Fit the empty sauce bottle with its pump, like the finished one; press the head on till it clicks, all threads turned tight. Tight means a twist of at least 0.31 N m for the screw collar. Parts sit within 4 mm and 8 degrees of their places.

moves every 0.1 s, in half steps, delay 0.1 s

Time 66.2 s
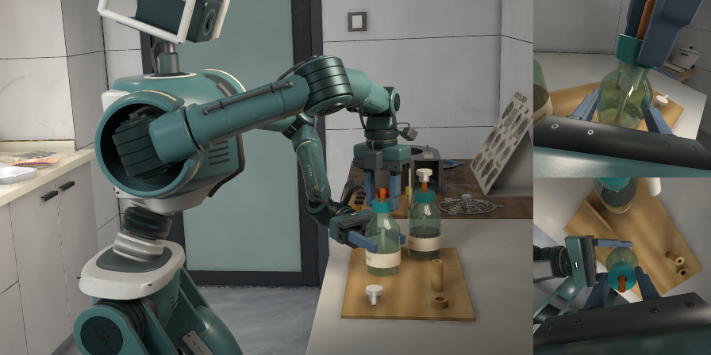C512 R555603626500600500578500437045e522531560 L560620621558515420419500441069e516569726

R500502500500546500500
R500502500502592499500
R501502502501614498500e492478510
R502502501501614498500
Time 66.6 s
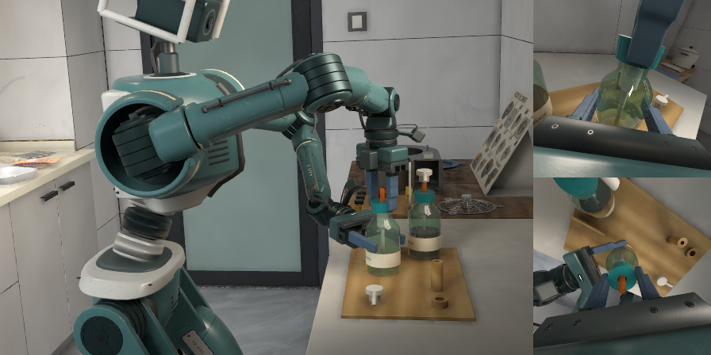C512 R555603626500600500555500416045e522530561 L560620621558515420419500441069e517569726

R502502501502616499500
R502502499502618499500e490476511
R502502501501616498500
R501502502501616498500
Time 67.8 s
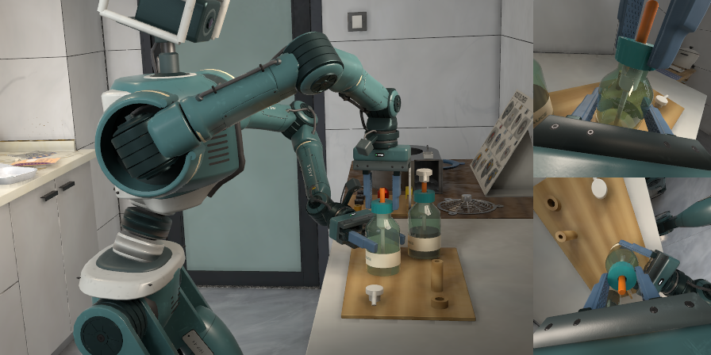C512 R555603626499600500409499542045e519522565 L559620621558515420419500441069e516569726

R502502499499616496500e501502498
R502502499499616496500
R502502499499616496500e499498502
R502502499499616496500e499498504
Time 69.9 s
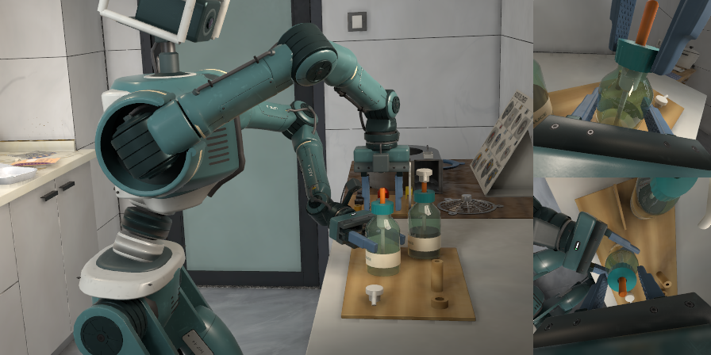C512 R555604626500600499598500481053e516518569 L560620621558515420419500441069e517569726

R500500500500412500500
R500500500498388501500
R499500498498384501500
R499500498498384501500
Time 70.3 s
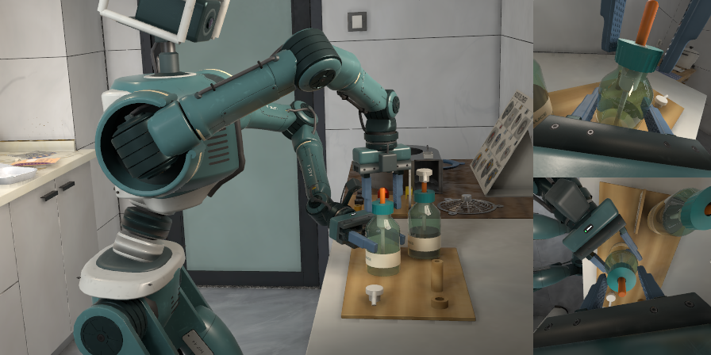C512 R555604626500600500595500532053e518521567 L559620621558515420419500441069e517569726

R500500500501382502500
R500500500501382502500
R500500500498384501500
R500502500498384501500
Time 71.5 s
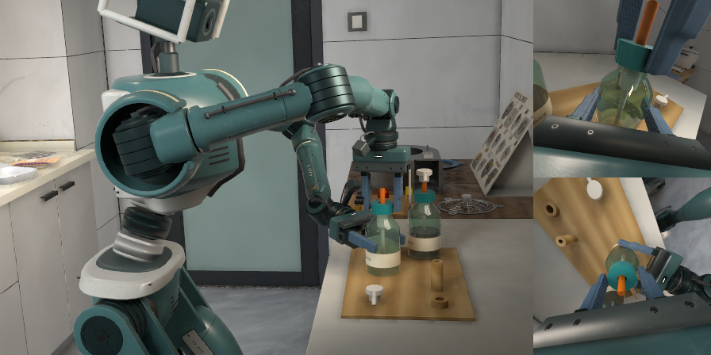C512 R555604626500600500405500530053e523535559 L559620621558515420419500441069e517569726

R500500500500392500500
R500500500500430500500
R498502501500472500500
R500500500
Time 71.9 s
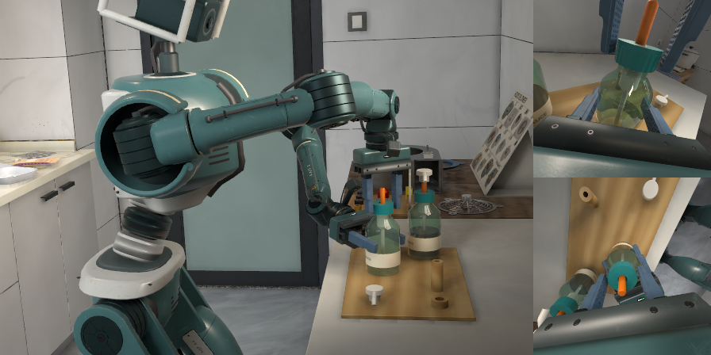C512 R555604626500600500408500461053e524537558 L559620621558515420419500441069e517569726

R500500500500500500488
hold
hold
hold
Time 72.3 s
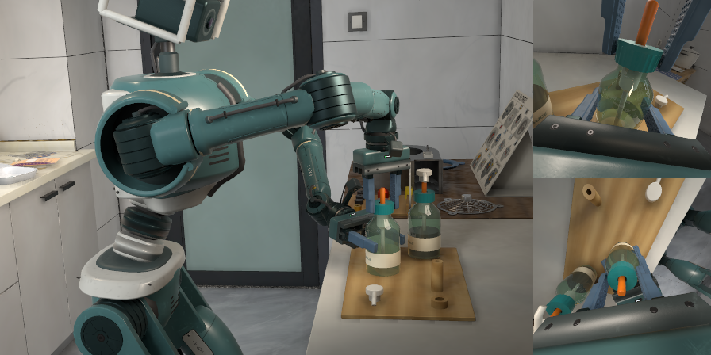C512 R555604626500600500409500458046e524537558 L560620621558515420419500441069e517569726

R500500500500508500500
R500500500500546500500
R500500500500588500500
R500500500499612498500
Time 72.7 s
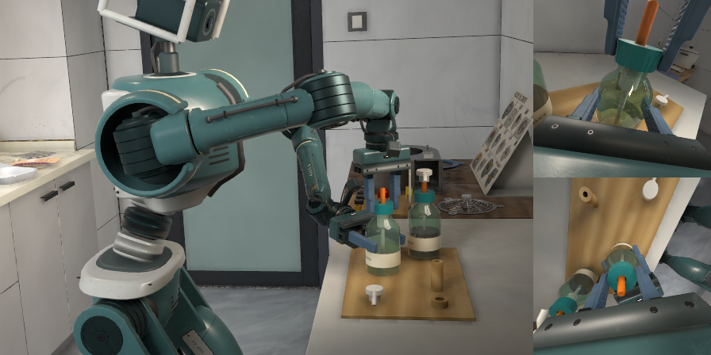C512 R555604626500600500405500470045e524537558 L560620621558515420419500441069e517569726

R500500500499618498500e494476508
R500500500499618498500
R502500501501616498500
R501500502501616498500
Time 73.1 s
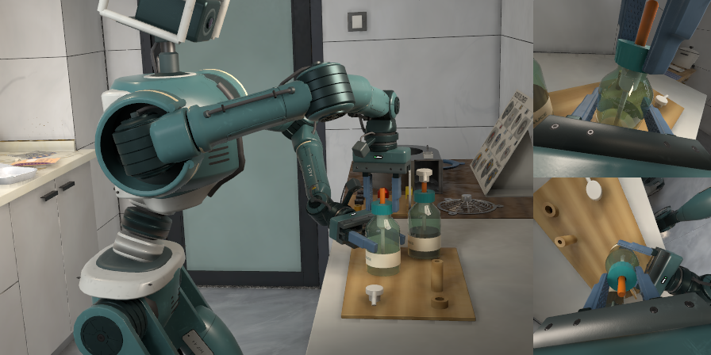C512 R555604626500600500413500549045e523533560 L559620621558515420419500441069e517569726

R501500502499618498500
R500500500499616498500
R500500500501616498500
R500500500501616498500
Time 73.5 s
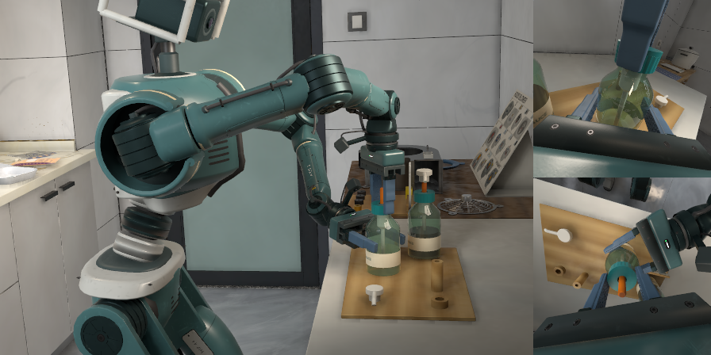C512 R555604626500600500478500598045e522530561 L560620621558514420419500441069e516569726

R501500502499618498500
R501500502500618500500e490476517
R501500502501618498500
R501500502501618498500
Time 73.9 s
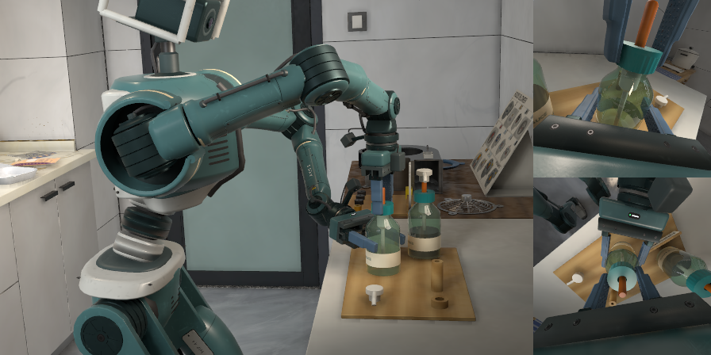C512 R555605626499600500557501582045e521526564 L560620621558515420419500441069e516569726

R501500502501616498500
R501500502501616498500
R501498502501610498500
R502498501501572498500
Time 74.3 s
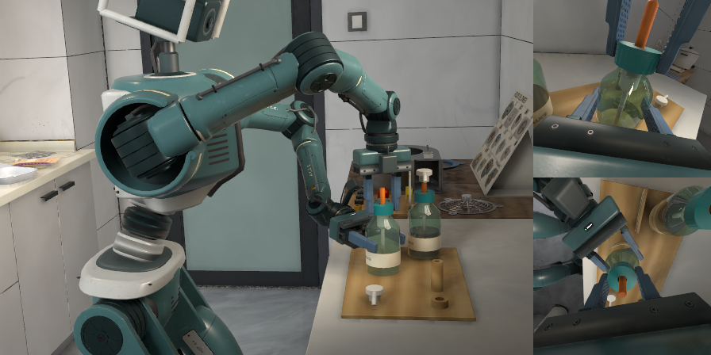C512 R555605626499600500599501513045e518521567 L560620621558514420419500441069e516569726

hold
R502498501
hold
R501498502499500498510
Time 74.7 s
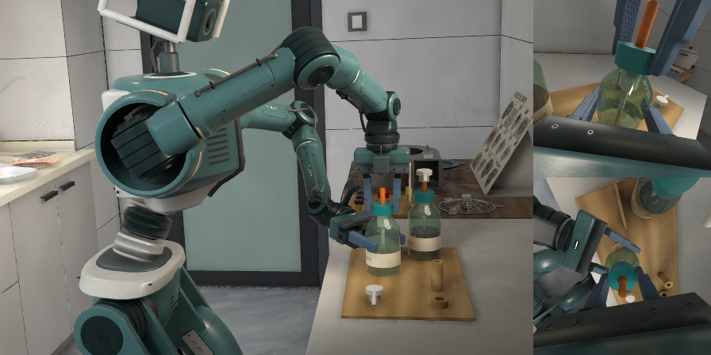C512 R555605626499600500598501481045e517520568 L560620621558514420419500441069e516569726

R501498502499500498508
hold
hold
R502500499500492500500
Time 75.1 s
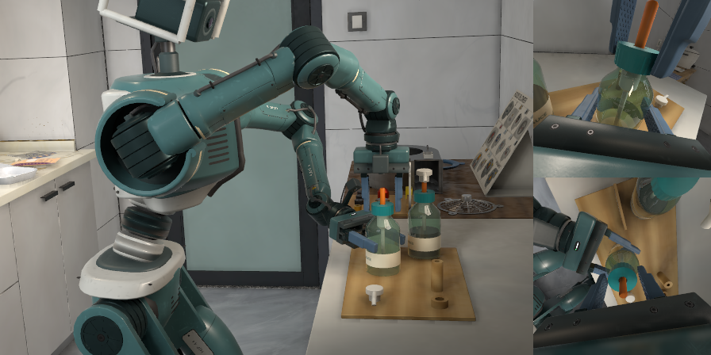C512 R555605626500600500598500480053e517519569 L560620621558515420419500441069e517569726

R502500499500454500500
R500500500500414500500
R498502501500392500500
R499502498500388500500
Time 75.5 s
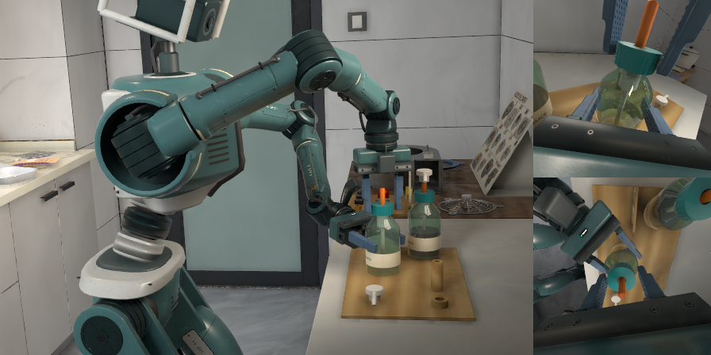C512 R555605626500600500598500521053e518521567 L560620621558515420419500441069e517569726

R499500498498388501500
R500500500498388501500
R500500500499388502500
R502500499501386502500
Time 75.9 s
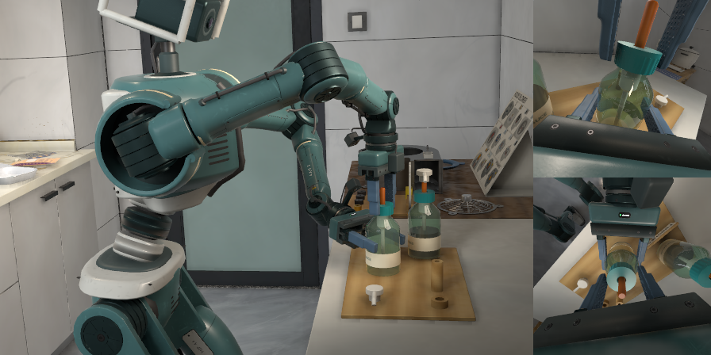C512 R555605626500600500553500585053e521526564 L559620621558515420419500441069e517569726

R500500500500388500500
R500502500500388500500
R500500500498388501500
R500500500498388501500e503512495
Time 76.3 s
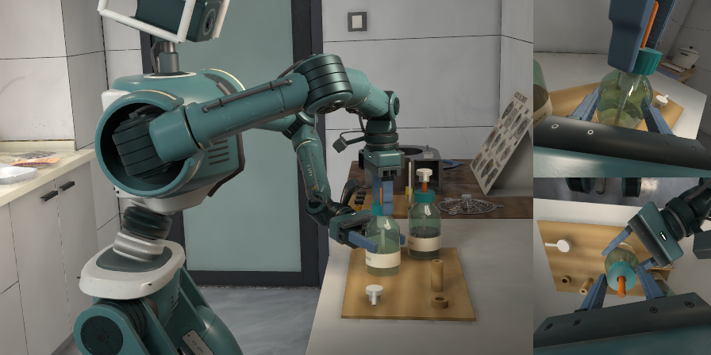C512 R555605626500600500475500597053e522530561 L559620621558515420419500441069e517569726

R500500500500386500500
R500502500501386502500
R500502500499388502500
R500500500498388501500
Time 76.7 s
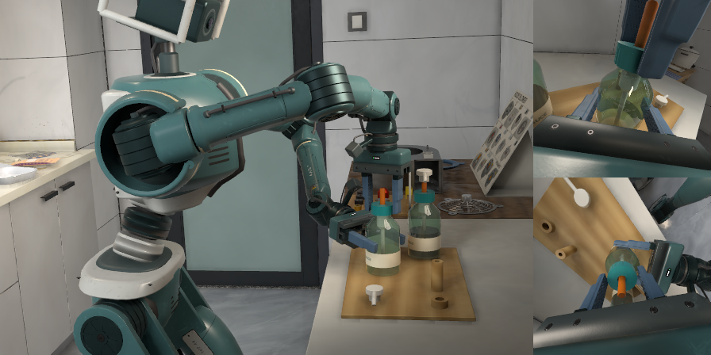C512 R555605626500600500413500549053e523534560 L559620621558515420419500441069e517569726

R500500500500388500500
R500500500501394502500
R500500500501432502500
R500500500500472500500
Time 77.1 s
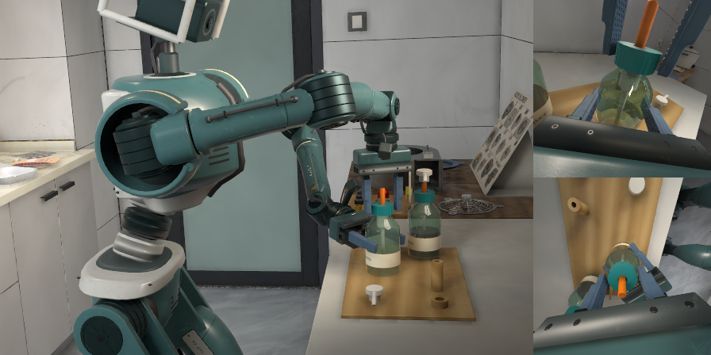C512 R555605626500600500403500476053e524537559 L559620621558515420419500441069e517569726

hold
R500500500500502500488
R500500500500502500500
hold
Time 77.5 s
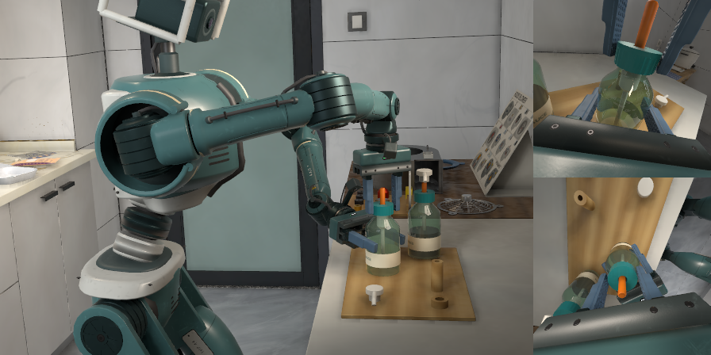C512 R555605626500600500404500471046e524537558 L560620621558515420419500441069e517569726

hold
R500500500500508500500
R500500500500544500500
R500500500499582498500e497486505
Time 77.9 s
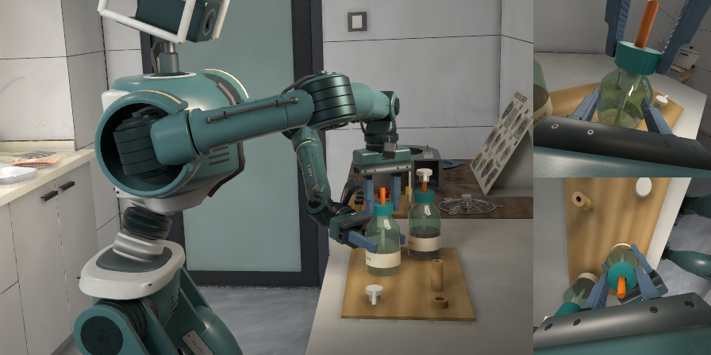C512 R555605626500600500404500473045e524537558 L560620621558515420419500441069e517569726

R501500502499604498500
R501500502499608498500
R500500500501610498500
R500500500501610498500e495480505
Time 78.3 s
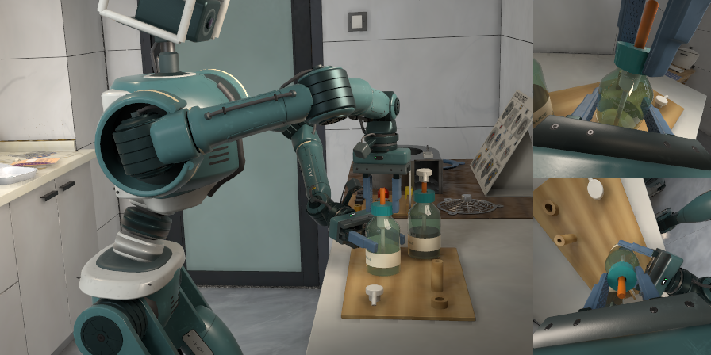C512 R555605626500600500412500547045e524535560 L560620621558515420419500441069e516569726

R502500501501610498500
R502500501499608498500
R501500502499610498500
R500500500499610498500
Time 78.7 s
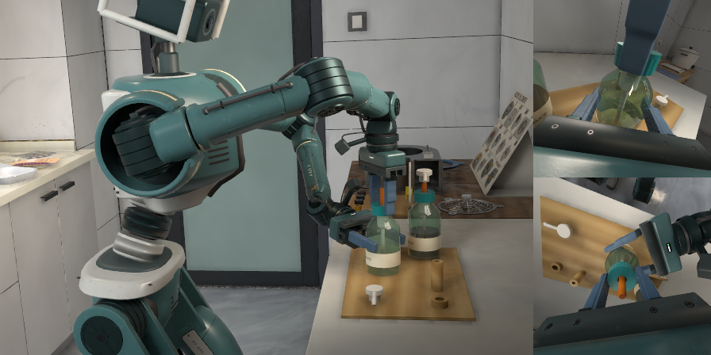C512 R555605626500600500470500595045e523531561 L560620621558515420419500441069e516569726

R500500500501610498500e492476510
R500500500501610498500
R501498502499608498500
R501498502500608500500
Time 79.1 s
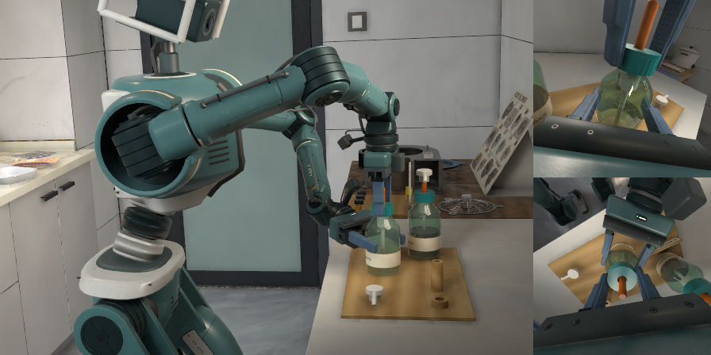C512 R555605626500600500546500589045e521527563 L560620621558515420419500441069e517569726

R501498502502608499500
R501498502501606498500
R501498502501592498500
R501498502501574498500
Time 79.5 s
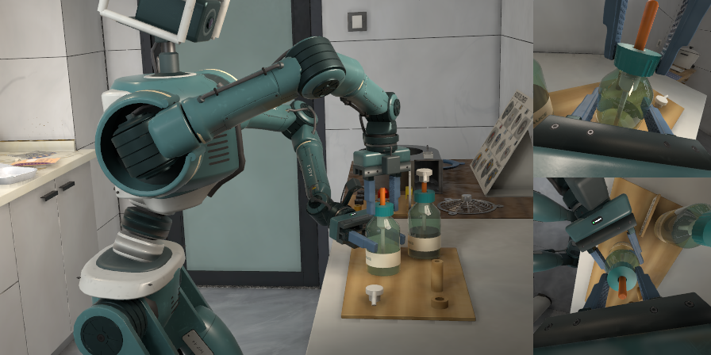C512 R555605626499600499594501533046e520524565 L559620621558515420419500442069e516569726

R502498501502546499500
hold
hold
R502498499499504498500
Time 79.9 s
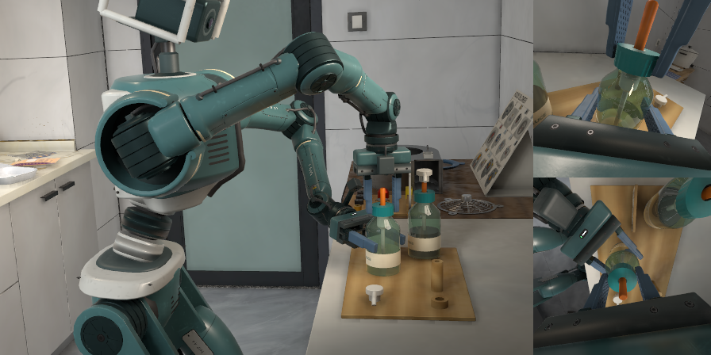C512 R555605626499600500600501508045e519522567 L560620621557515419418500442069e516569726

hold
hold
R502498499499518498504
R502498499499532498500
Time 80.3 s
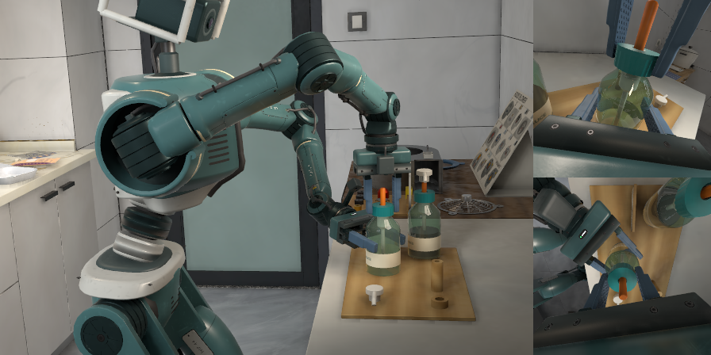C512 R555605626500600500600500507045e519522567 L560620621557515419418500442069e517569726

R500498500502528499500
hold
hold
hold
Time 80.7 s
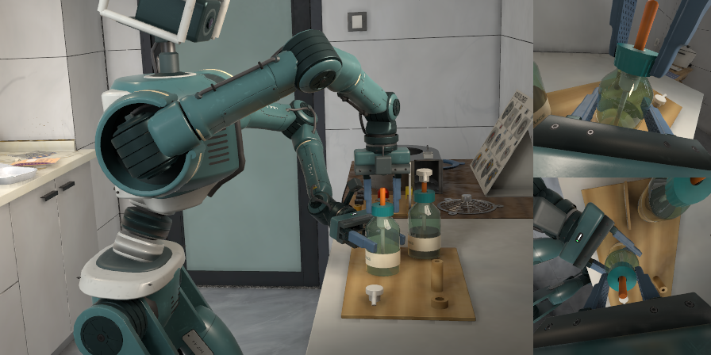C512 R555605626500600500600500495045e518521567 L559620621556515418418500443069e516569726

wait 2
R501498504502506499515
hold
R501500502
hold
R500494500
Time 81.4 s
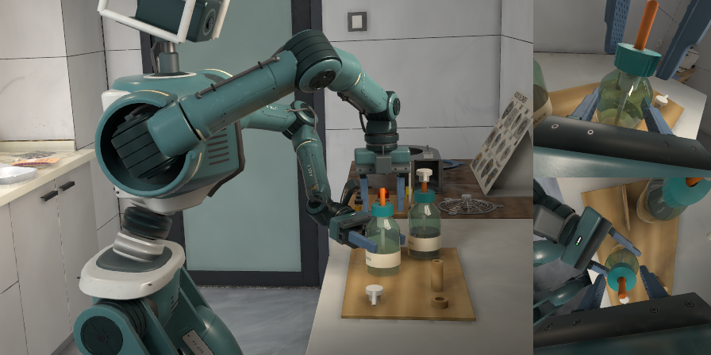C512 R555605626500600500600500493060e518521567 L560620621558515420419500441069e517569726

R500480500500500500500
R497470490500496500488
R493468473500494500500
R486476446500492500500
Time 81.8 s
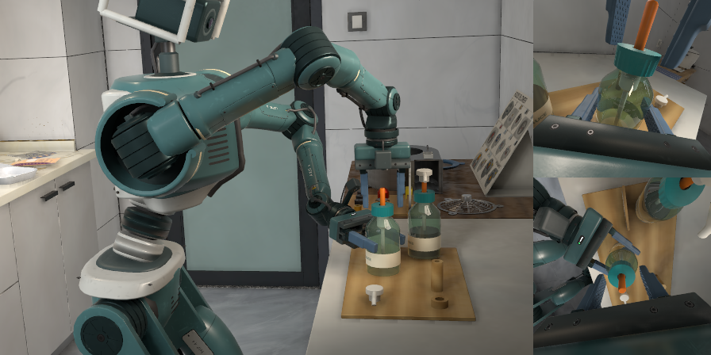C512 R555602625500600500600500493057e517519566 L560620621558515420419500441069e517569726

R481490418500492500500
R476510401498490501500
R476532399498488501500
R479556410500488500500e494500436
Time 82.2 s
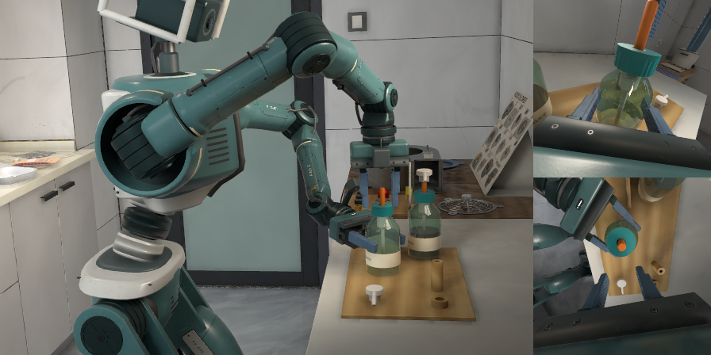C512 R551599610500600500600500499048e515513552 L560620621558515420419500441069e517569726

R482580424500488500500
R485590436498488501500
R488588445498490501500
R491570457500492500500
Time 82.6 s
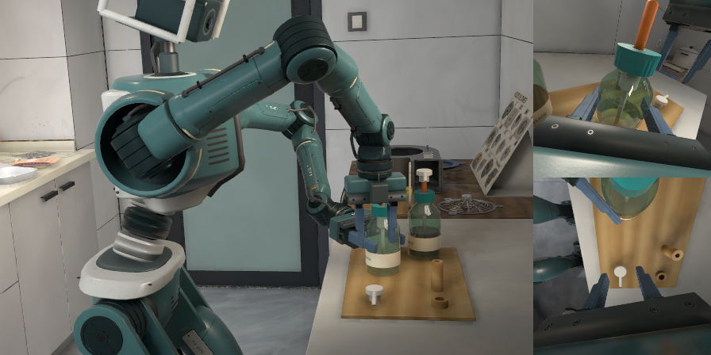C512 R547614594500600500600500508048e515516541 L559620621558515420419500441069e516569726

R492548471500494500500
R496526485
R498510494
hold
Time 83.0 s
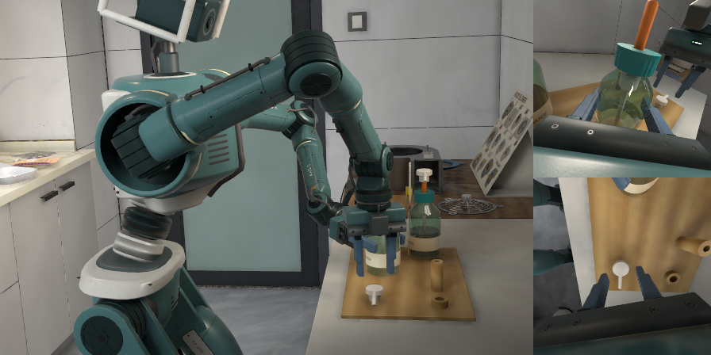C512 R545625587500600500599500513048e517520538 L559620621558515420419500441069e517569726

hold
hold
R500508500
R498520501
R498536499
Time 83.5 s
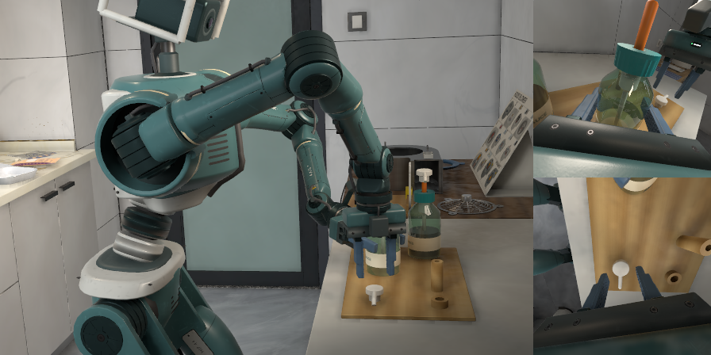C512 R545626587500600500599500512048e517521538 L559620621558515420419500441069e517569726

R498544499
R498540499
R500526500e508524498
R500512500
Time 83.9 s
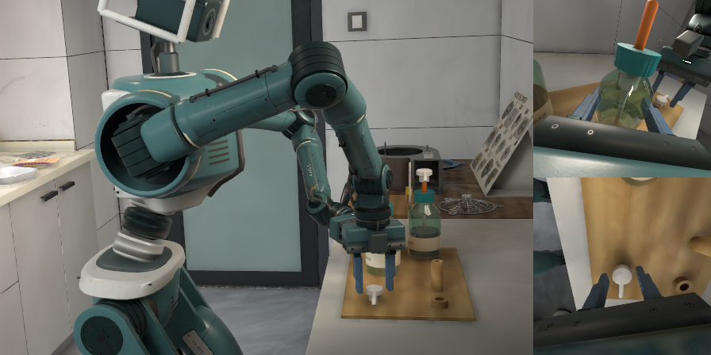C512 R545634587500600500599500512048e519525540 L559620621558515420419500441069e517569726

R500504500
hold
R500500500500500500460
R500500500500500500460
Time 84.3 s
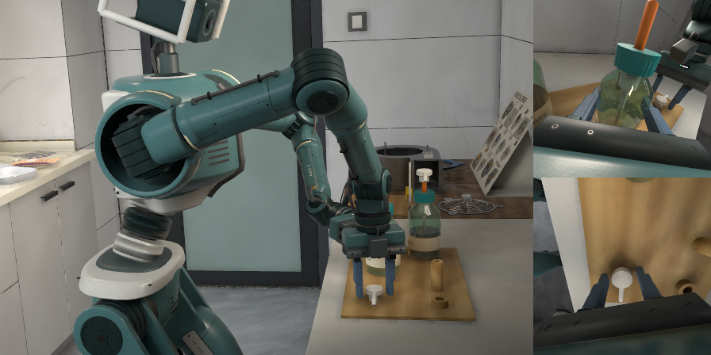C512 R545635587500600500599500512048e520527540 L559620621558515420419500441069e516569726

R500500500500500500460
R500500500500500500464
hold
hold
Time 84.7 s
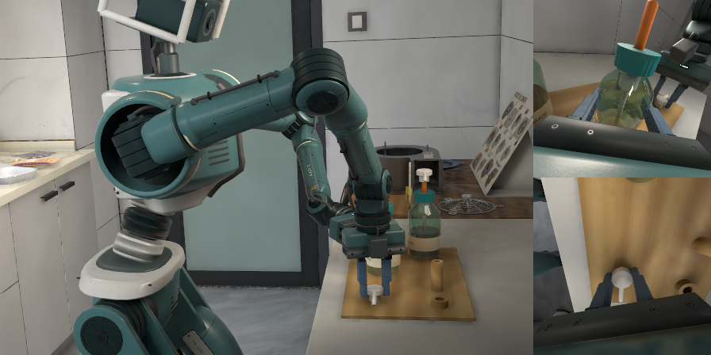C512 R545635587500600500599500512032e520527540 L559620621558515420419500441069e516569726

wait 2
R500486500
R500470500
R500442500
R500416500
R498396501
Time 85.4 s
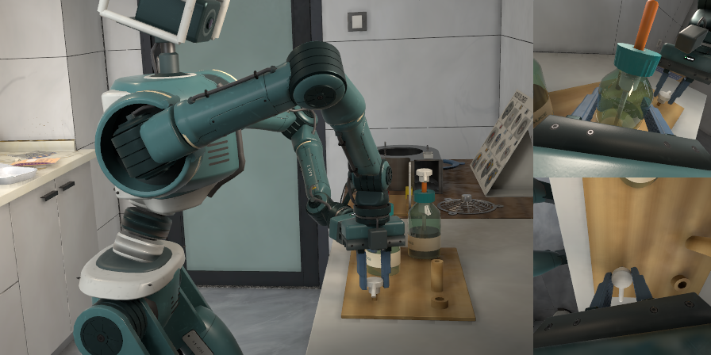C512 R545631587500600500599500512032e518523538 L559620621558515420419500441069e516569726

R498388501
R499386502
R502386508
R508396529501500502500
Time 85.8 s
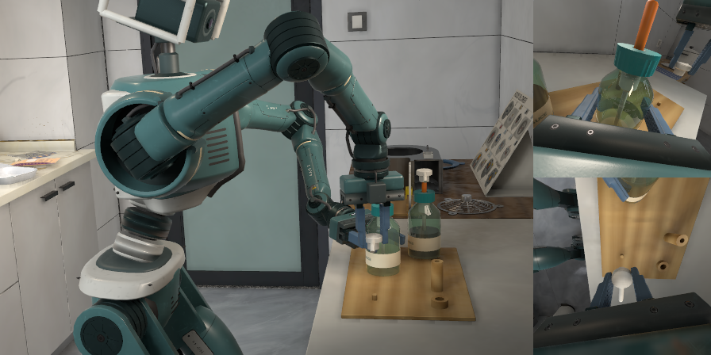C512 R545606587501600500599499512032e510512533 L559620621558515420419500441069e516569726

R514408552
R519436580
R526464599500498500500
R529488610
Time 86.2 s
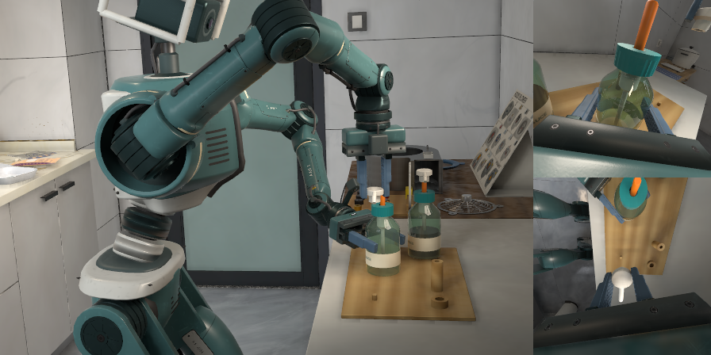C512 R547589594500600500599500512032e508506538 L560620621558515420419500441069e517569726

R529498610
R526502599
R519504582
R513512550
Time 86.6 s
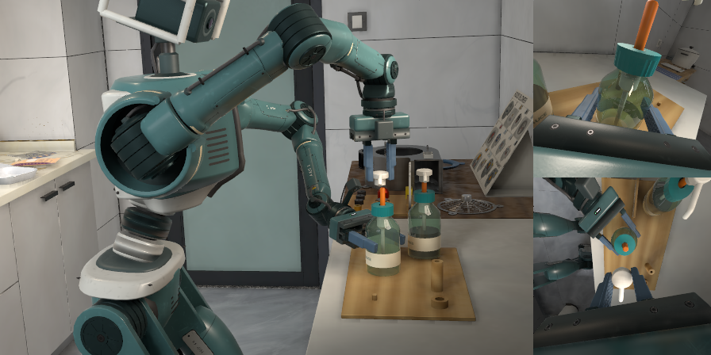C512 R553586619499600500599501513032e514511558 L560620621558515420419500441069e517569726

R507520525
R504516507
hold
hold
